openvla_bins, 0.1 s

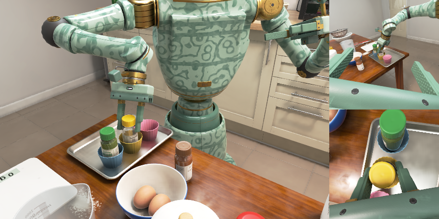R -101 48 714, -11 99 2, -96 -11 25, 42. L 342 -225 749, -97 20 -15, -18 -12 98, 110. Camera 470, -3 -87 -49

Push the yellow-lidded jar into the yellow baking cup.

128 129 129 128 128 128 74 128 128 128 128 128 128 255
